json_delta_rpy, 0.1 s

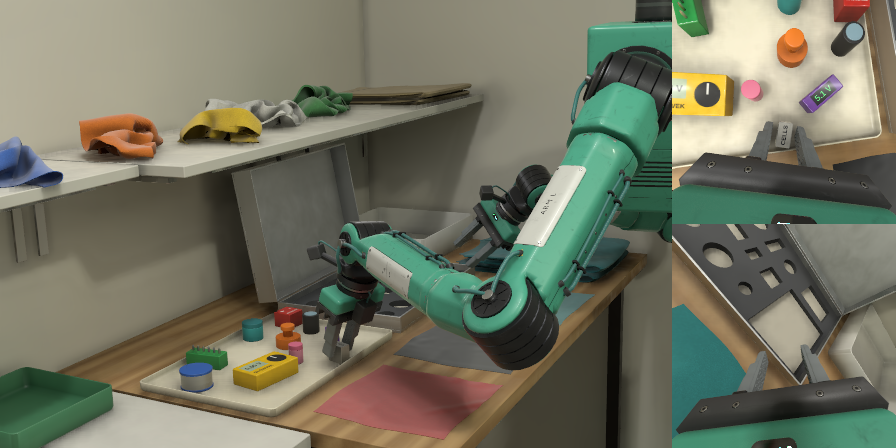R 437 -233 84, 72 -2 -70, 58 -54 61, 49. L 546 252 32, 34 -16 -93, -44 -90 -1, 33. Base. Camera -29 1687 585, 36 -91 -21, -93 -36 -4

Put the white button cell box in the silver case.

{}
